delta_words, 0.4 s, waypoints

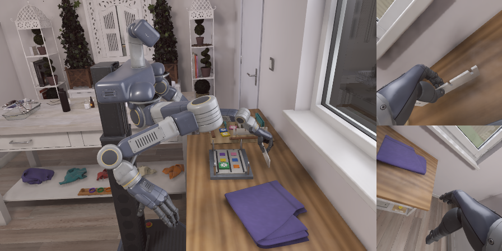R -124 555 602, 0 100 0, 96 0 -27, 96, tips 15 -12 123, 21 106 124, 4 106 125, -13 107 122, -28 104 102. L 381 696 1218, 6 100 0, -100 6 3, 1, tips 15 -39 124, 24 -54 126, 6 -55 125, -10 -42 56, -22 -42 51. Base. Camera 755, -2 40 92, 100 5 0

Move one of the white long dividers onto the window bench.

R right 0 tipaway 0 L down 11 close 1t503479491i498512495m499510495r500501501l501502501 B500501500
